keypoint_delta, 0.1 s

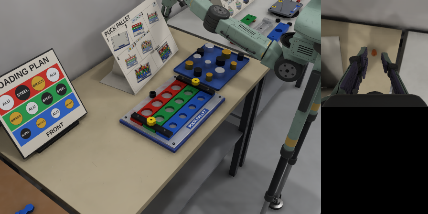R 37 892 1731, -20 97 12, 49 0 87, 31. Base. Camera 985, 1 66 75, 100 -1 0

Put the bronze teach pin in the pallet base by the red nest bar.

R500523500 B500500500
